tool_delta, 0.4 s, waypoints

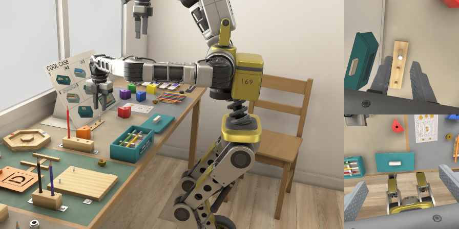R -119 256 1612, 0 100 0, 17 0 99, 110. L -289 578 1533, 1 100 0, 92 -1 -38, 28. Base. Camera 654, 2 36 93, 100 -6 0

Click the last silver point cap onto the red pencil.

R500500500 L499497544501500499500 B500500500
